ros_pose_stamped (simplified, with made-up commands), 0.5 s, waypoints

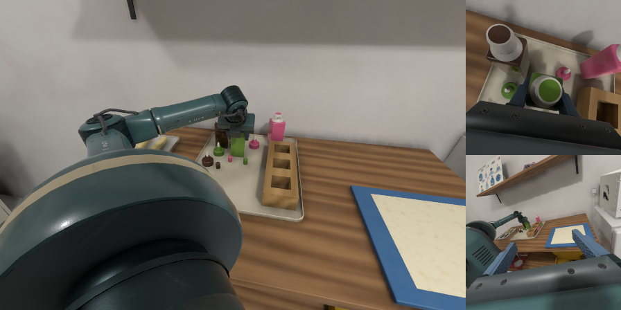R 337 -280 289, 36 93 -7, 93 -37 -7, 110. L 399 637 75, 35 46 -81, 79 -61 0, 49. Base. Head 61 34. Camera 72 78 428, 40 73 -56, 88 -48 0
right_pose: {position: {x: 0.3368, y: -0.2804, z: 0.2892}, orientation: {x: -0.619, y: -0.389, z: -0.548, w: 0.405}}
right_gripper: {position: 0.1100}
left_pose: {position: {x: 0.3985, y: 0.6365, z: 0.0754}, orientation: {x: -0.854, y: -0.421, z: -0.274, w: 0.134}}
left_gripper: {position: 0.0485}
base: {forward: 0.0000, left: 0.0000, turn_left: 0.000}
head: {pan: 1.073, tilt: 0.589}

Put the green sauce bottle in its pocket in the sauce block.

right_pose: {position: {x: 0.3368, y: -0.2805, z: 0.2891}, orientation: {x: -0.619, y: -0.389, z: -0.548, w: 0.405}}
left_pose: {position: {x: 0.4069, y: 0.6206, z: 0.1104}, orientation: {x: -0.855, y: -0.420, z: -0.274, w: 0.134}}
left_gripper: {position: 0.0455}
base: {forward: -0.0001, left: -0.0001, turn_left: 0.000}
